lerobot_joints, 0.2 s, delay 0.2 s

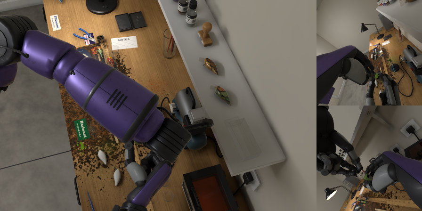R joints 57 4 -68 105 2 -37 137, 648 381 245, -8 100 0, 100 8 0, 26, tips 26 54 217, 42 107 220, 10 106 219, -18 75 98, -39 73 89. L joints 147 21 -132 96 119 -116 153, 649 379 327, -5 14 -99, 27 -95 -15, 12, tips 26 -62 217, 42 -101 219, 10 -100 219, -18 -75 98, -39 -73 89. Torso joints 407. Camera 544 -145 1366, 16 48 -86, 96 -29 1
{"right_j1.pos": 57.4, "right_j2.pos": 3.8, "right_j3.pos": -68.0, "right_j4.pos": 105.2, "right_j5.pos": 2.1, "right_j6.pos": -37.1, "right_j7.pos": 137.0, "right_grip.pos": 16, "right_thumb_x.pos": 26.2, "right_thumb_y.pos": 53.9, "right_thumb_z.pos": 217.3, "right_index_x.pos": 41.5, "right_index_y.pos": 106.5, "right_index_z.pos": 219.6, "right_middle_x.pos": 10.2, "right_middle_y.pos": 106.5, "right_middle_z.pos": 218.8, "right_ring_x.pos": -17.9, "right_ring_y.pos": 75.0, "right_ring_z.pos": 97.9, "right_little_x.pos": -39.0, "right_little_y.pos": 72.9, "right_little_z.pos": 89.0, "left_j1.pos": 146.9, "left_j2.pos": 21.4, "left_j3.pos": -132.2, "left_j4.pos": 96.2, "left_j5.pos": 118.8, "left_j6.pos": -115.5, "left_j7.pos": 153.2, "left_grip.pos": 7, "left_thumb_x.pos": 26.1, "left_thumb_y.pos": -61.8, "left_thumb_z.pos": 217.2, "left_index_x.pos": 41.6, "left_index_y.pos": -100.9, "left_index_z.pos": 219.0, "left_middle_x.pos": 10.3, "left_middle_y.pos": -99.9, "left_middle_z.pos": 219.2, "left_ring_x.pos": -17.5, "left_ring_y.pos": -74.8, "left_ring_z.pos": 98.1, "left_little_x.pos": -38.8, "left_little_y.pos": -73.2, "left_little_z.pos": 89.2, "t1.pos": 407.5}

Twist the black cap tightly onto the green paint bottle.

{"right_j1.pos": 57.4, "right_j2.pos": 3.8, "right_j3.pos": -68.0, "right_j4.pos": 105.3, "right_j5.pos": 2.1, "right_j6.pos": -37.2, "right_j7.pos": 137.0, "right_grip.pos": 7, "right_thumb_x.pos": 30.1, "right_thumb_y.pos": 84.7, "right_thumb_z.pos": 207.4, "right_index_x.pos": 39.1, "right_index_y.pos": 91.3, "right_index_z.pos": 214.5, "right_middle_x.pos": 9.7, "right_middle_y.pos": 94.4, "right_middle_z.pos": 213.8, "right_ring_x.pos": -17.5, "right_ring_y.pos": 74.9, "right_ring_z.pos": 98.2, "right_little_x.pos": -38.0, "right_little_y.pos": 72.6, "right_little_z.pos": 89.1, "left_j1.pos": 147.3, "left_j2.pos": 22.7, "left_j3.pos": -132.3, "left_j4.pos": 97.2, "left_j5.pos": 118.7, "left_j6.pos": -114.6, "left_j7.pos": 153.3, "left_grip.pos": 0, "left_thumb_x.pos": 26.0, "left_thumb_y.pos": -76.8, "left_thumb_z.pos": 212.2, "left_index_x.pos": 40.4, "left_index_y.pos": -93.3, "left_index_z.pos": 216.8, "left_middle_x.pos": 10.3, "left_middle_y.pos": -91.9, "left_middle_z.pos": 215.2, "left_ring_x.pos": -18.1, "left_ring_y.pos": -74.9, "left_ring_z.pos": 98.4, "left_little_x.pos": -37.7, "left_little_y.pos": -72.5, "left_little_z.pos": 89.3, "t1.pos": 407.8}
